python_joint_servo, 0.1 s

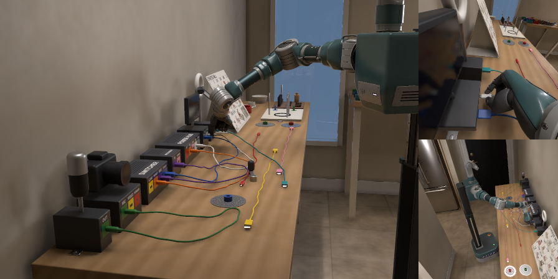R joints 93 70 -122 86 -130 82 -14, 488 -579 55, 39 -29 -87, -60 -80 0, 0, tips 7 42 121, 16 60 126, 7 45 63, -10 43 56, -22 42 51. Torso joints 739. Base. Camera 707 1235 454, -11 -97 -23, -99 12 -2
arm.servo_j([1.616, 1.227, -2.126, 1.503, -2.271, 1.434, -0.244])
arm.gripper.move(0.000)
arm.move_thumb(0.007, 0.042, 0.121)
arm.move_index(0.016, 0.060, 0.126)
arm.move_middle(0.007, 0.045, 0.063)
arm.move_ring(-0.010, 0.043, 0.056)
arm.move_little(-0.022, 0.042, 0.051)
torso.move(0.739)
base.move(0.000, 0.000, 0.000)

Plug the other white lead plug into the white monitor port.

arm.servo_j([1.604, 1.193, -2.119, 1.465, -2.253, 1.434, -0.231])
arm.move_thumb(0.021, 0.072, 0.105)
arm.move_index(0.024, 0.020, 0.102)
arm.move_ring(-0.011, 0.043, 0.056)
arm.move_little(-0.022, 0.042, 0.050)
